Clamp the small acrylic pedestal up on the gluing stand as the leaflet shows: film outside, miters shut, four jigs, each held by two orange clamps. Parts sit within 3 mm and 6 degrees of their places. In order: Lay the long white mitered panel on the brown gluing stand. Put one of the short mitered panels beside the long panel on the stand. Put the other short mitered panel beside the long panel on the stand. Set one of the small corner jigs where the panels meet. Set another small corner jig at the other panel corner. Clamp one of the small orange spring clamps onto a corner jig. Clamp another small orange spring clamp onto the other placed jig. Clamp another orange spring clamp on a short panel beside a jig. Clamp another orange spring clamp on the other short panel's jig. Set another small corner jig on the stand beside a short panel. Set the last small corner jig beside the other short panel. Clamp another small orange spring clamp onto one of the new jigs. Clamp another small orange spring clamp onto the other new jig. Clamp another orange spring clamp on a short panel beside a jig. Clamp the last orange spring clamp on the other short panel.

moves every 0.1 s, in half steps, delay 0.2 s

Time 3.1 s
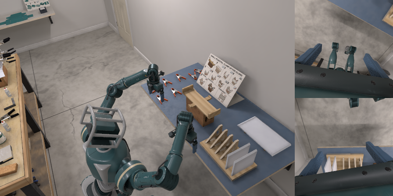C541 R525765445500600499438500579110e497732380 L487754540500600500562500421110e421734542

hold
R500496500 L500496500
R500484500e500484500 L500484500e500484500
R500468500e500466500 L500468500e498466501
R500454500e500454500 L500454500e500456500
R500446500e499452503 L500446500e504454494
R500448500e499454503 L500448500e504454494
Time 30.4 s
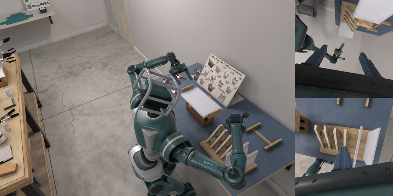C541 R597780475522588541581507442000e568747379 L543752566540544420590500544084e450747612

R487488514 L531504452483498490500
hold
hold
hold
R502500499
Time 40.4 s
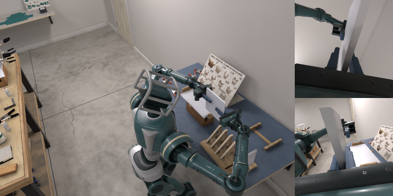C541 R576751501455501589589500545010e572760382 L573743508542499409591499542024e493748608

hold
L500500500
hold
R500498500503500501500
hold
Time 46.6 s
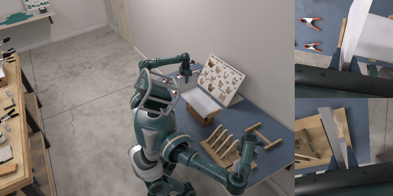C541 R612822452501600500546500411010e575761385 L544783612500600500544500410031e469738611

hold
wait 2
R500490500 L500486500
R500476500 L500470500
R501448502e501480497 L500446500
R499422503 L498430496
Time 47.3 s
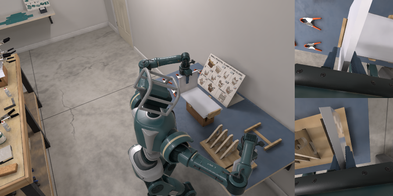C541 R612820452500600500546500411010e575761385 L544780612500600500544500410034e470737611

R496394506 L497420484492500497500
R494380511503500501500 L491422465483500492540e490478491
R488378523511500504500 L485430435469500483540e471490497
R478388534522500510500 L477438406456500478540e454508505
R462408553538500518500 L473442387445500474539e446524510
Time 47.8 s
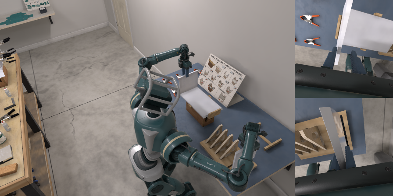C541 R610791455498600504546505411010e576754387 L542760602509598484543482412049e468732609

R450426572553500527500 L471442377440500472500e441532510
R445438580564500531500 L469442374437500471500e438536507
R441440586569500533500 L473442372437500471500
R439440585572500534500 L487450375437500471500
R441438585572500534500 L505460380437500471500
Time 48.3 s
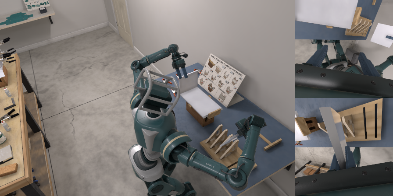C541 R597774472476585547539553425010e574754385 L535746573529576441533435432084e453739611

R443436584572500534500 L532476384437500471500
R444436581572502534500e488518488 L554490387437500471500
R447438575569502533500 L565498393440500472500
R453442568564502531500 L565502404445498474500e550518509
R465456550548502525500 L551504428458498479500e552522508
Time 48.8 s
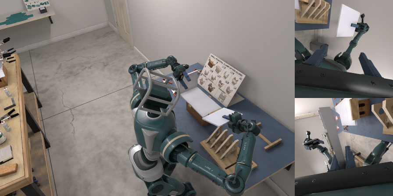C541 R581758493456530585515595474010e571759381 L544740543542525413511403477084e452747613

R478472534531502517500 L535506454472496486500e542528506
R489486516517500508500 L516504478484498494500e526526504
R496496506506500504500 L506502493e507508501
hold
hold
